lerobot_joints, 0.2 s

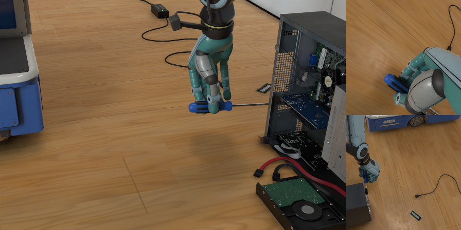R joints -73 93 3 67 35 20 -142, 435 618 100, 44 6 -90, -90 2 -44, 18, tips 18 38 148, 25 73 149, 5 75 149, -14 73 145, -32 73 130. Camera 1283 237 573, -83 29 -47, 32 95 3
{"j1.pos": -72.5, "j2.pos": 92.6, "j3.pos": 3.2, "j4.pos": 67.1, "j5.pos": 35.2, "j6.pos": 20.4, "j7.pos": -141.9, "grip.pos": 16, "thumb_x.pos": 18.1, "thumb_y.pos": 37.9, "thumb_z.pos": 147.5, "index_x.pos": 25.3, "index_y.pos": 73.4, "index_z.pos": 148.8, "middle_x.pos": 5.1, "middle_y.pos": 74.6, "middle_z.pos": 148.5, "ring_x.pos": -14.1, "ring_y.pos": 73.0, "ring_z.pos": 144.7, "little_x.pos": -32.4, "little_y.pos": 72.7, "little_z.pos": 129.9}

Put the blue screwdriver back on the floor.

{"j1.pos": -73.1, "j2.pos": 91.9, "j3.pos": 5.0, "j4.pos": 68.1, "j5.pos": 38.9, "j6.pos": 13.8, "j7.pos": -148.8, "grip.pos": 3, "thumb_x.pos": 16.9, "thumb_y.pos": 55.6, "thumb_z.pos": 141.7, "index_x.pos": 24.8, "index_y.pos": 64.1, "index_z.pos": 145.7, "middle_x.pos": 5.3, "middle_y.pos": 70.5, "middle_z.pos": 146.8, "ring_x.pos": -14.3, "ring_y.pos": 69.8, "ring_z.pos": 143.6, "little_x.pos": -32.3, "little_y.pos": 72.7, "little_z.pos": 130.0}
